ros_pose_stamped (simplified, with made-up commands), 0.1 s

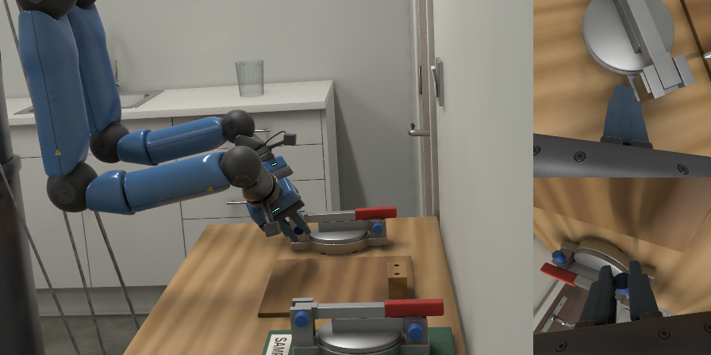R 501 -175 73, 48 48 -73, -86 9 -50, 18. L 512 -8 66, 46 -36 -82, -62 -79 0, 0. Base. Camera 324 -1852 584, 7 97 -23, 99 -9 -7
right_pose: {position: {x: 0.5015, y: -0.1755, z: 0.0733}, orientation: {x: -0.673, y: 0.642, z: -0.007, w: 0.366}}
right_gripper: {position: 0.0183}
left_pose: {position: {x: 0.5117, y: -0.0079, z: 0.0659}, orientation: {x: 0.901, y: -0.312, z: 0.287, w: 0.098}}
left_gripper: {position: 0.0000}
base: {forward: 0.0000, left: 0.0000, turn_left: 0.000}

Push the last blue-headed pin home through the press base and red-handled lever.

right_pose: {position: {x: 0.4997, y: -0.1586, z: 0.0658}, orientation: {x: -0.663, y: 0.646, z: 0.003, w: 0.378}}
right_gripper: {position: 0.0003}
left_pose: {position: {x: 0.5118, y: -0.0080, z: 0.0659}, orientation: {x: 0.900, y: -0.312, z: 0.287, w: 0.098}}
base: {forward: 0.0001, left: 0.0001, turn_left: 0.001}
